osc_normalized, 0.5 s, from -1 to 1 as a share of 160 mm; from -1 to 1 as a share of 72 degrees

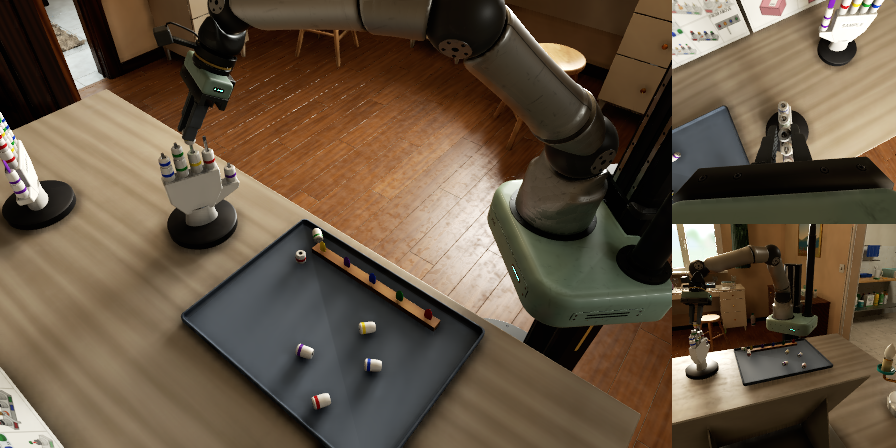R 727 -74 233, 46 20 -86, 39 -92 0, 18. Base. Camera 531 684 743, -6 -70 -71, -100 8 1

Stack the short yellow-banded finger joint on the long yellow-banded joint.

[0.001, -0.003, -0.119, 0.000, 0.000, 0.000, 0.99, 0.000, 0.000, 0.000]
